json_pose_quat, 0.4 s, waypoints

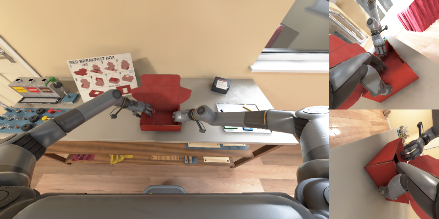R 548 -100 25, 50 -1 -86, 1 100 0, 3, tips 18 39 122, 25 58 124, 6 59 124, -14 59 120. L 546 127 69, 12 -23 -97, -1 97 -23, 49, tips 17 -15 123, 27 -80 124, 6 -80 125, -15 -78 121. Base. Head 0 52. Camera 124 0 669, 62 0 -79, 0 -100 0
{"right": {"position": [0.548, -0.100, 0.025], "rotation": [0.260, 0.005, 0.966, -0.004], "gripper": 0.003, "thumb": [0.018, 0.039, 0.122], "index": [0.025, 0.058, 0.124], "middle": [0.006, 0.059, 0.124], "ring": [-0.014, 0.059, 0.120]}, "left": {"position": [0.546, 0.127, 0.069], "rotation": [0.057, -0.009, 0.992, -0.114], "gripper": 0.049, "thumb": [0.017, -0.015, 0.123], "index": [0.027, -0.080, 0.124], "middle": [0.006, -0.080, 0.125], "ring": [-0.015, -0.078, 0.121]}, "base": [0.000, 0.000, 0.000], "head": [-0.002, 0.907]}

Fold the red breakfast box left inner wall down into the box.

{"right": {"position": [0.547, -0.100, 0.024], "rotation": [0.263, 0.004, 0.965, -0.004], "gripper": 0.000, "thumb": [0.022, 0.072, 0.104], "index": [0.023, 0.037, 0.113], "middle": [0.006, 0.051, 0.120], "ring": [-0.014, 0.055, 0.119]}, "left": {"position": [0.551, 0.130, 0.046], "rotation": [0.077, 0.004, 0.997, -0.022], "gripper": 0.039, "thumb": [0.018, -0.023, 0.122], "index": [0.027, -0.076, 0.124], "middle": [0.006, -0.076, 0.124], "ring": [-0.015, -0.072, 0.121]}}
